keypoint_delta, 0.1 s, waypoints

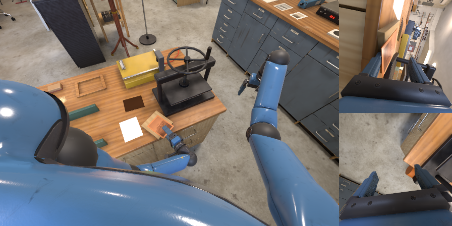R 429 598 469, 0 100 0, -94 0 35, 94. L -22 801 346, -58 22 78, -14 -98 17, 67. Camera 822, 0 86 51, 100 0 0

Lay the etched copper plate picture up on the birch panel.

R500500500 L500499500499487504503515498
